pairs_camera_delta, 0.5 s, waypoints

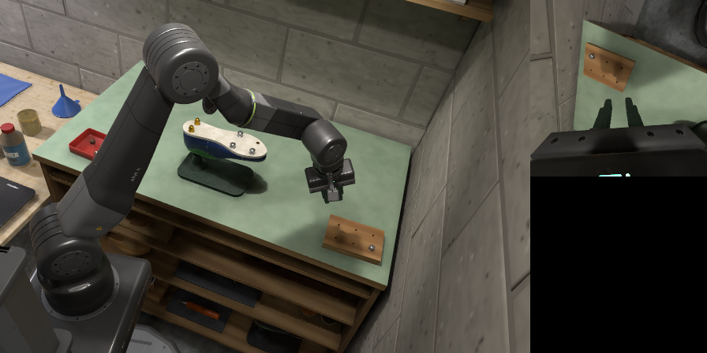R 174 52 1116, 20 55 81, -97 22 9, 24. Base. Camera 962, 13 -70 -71

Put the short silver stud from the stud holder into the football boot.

position x=+122 y=+108 z=+35 rotation rx=-8.9 ry=-2.8 rz=+26.4 | base forward=+0 left=+0 turn_left=+0.0
